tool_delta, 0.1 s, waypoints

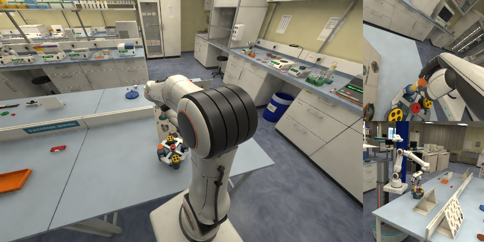R 19 529 458, 3 100 -2, 93 -4 -37, 25, tips 21 45 176, 33 90 178, 8 92 177, -14 61 80, -31 59 72. Base. Camera 759, 0 68 73, 100 0 0

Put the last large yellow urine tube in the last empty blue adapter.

R499498535500500500484t501521493i498490497m500488495r499499500l501499500 B500501500
